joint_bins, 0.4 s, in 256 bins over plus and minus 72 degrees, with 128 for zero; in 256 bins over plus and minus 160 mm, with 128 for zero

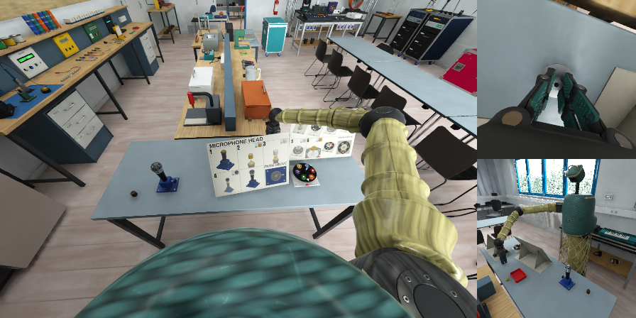R joints 87 44 66 76 94 64 38, 856 -364 885, 0 0 -100, -11 -99 0, 17. Torso joints 812. Base. Head -10 50. Camera 126 -15 1656, 63 -11 -77, -17 -98 0

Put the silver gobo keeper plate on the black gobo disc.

132 132 129 134 127 132 130 1 134 128 128 128 128 128
